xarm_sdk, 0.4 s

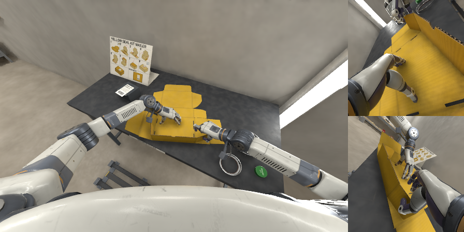R 420 -139 67, 25 29 -93, 60 71 38, 29, tips 16 16 107, 16 77 108, 6 44 75, -10 40 66, -22 39 60. L 529 26 13, 2 -5 -100, 2 100 -5, 96, tips 14 15 121, 21 -106 124, 3 -106 125, -12 -106 122, -28 -103 103. Base. Head 0 54. Camera 118 0 647, 59 0 -80, 0 -100 0
right.set_servo_cartesian([419.6, -139.1, 66.5, 157.9, 0.2, 139.8])
right.set_gripper_position(261)
right.move_thumb(16.4, 15.8, 107.1)
right.move_index(16.0, 76.8, 107.6)
right.move_middle(5.9, 43.7, 74.6)
right.move_ring(-10.1, 39.9, 66.0)
right.move_little(-21.5, 39.0, 59.7)
left.set_servo_cartesian([529.5, 25.7, 13.3, -176.9, 1.2, 179.0])
left.set_gripper_position(850)
left.move_thumb(14.4, 15.3, 120.7)
left.move_index(21.0, -105.7, 124.2)
left.move_middle(3.3, -105.8, 125.1)
left.move_ring(-12.1, -106.4, 121.6)
left.move_little(-28.1, -103.2, 102.9)
base.move(0.0, 0.0, 0.0)
head.move(0.1, 53.7)

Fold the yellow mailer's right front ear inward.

right.set_servo_cartesian([452.5, -88.4, 69.0, 157.7, 0.0, 157.2])
right.set_gripper_position(256)
right.move_thumb(15.3, 16.6, 106.2)
right.move_index(16.4, 76.3, 107.0)
right.move_middle(5.9, 43.0, 74.7)
right.move_ring(-10.1, 39.8, 65.8)
right.move_little(-21.1, 39.7, 59.4)
left.set_servo_cartesian([529.8, 29.2, -6.4, -178.5, 0.2, 178.9])
left.move_thumb(12.1, 15.4, 120.7)
left.move_index(21.5, -106.1, 124.7)
left.move_middle(1.8, -112.7, 125.9)
left.move_ring(-12.2, -105.9, 122.1)
left.move_little(-28.4, -104.5, 101.9)
base.move(0.2, -0.1, 0.0)
head.move(0.2, 53.7)
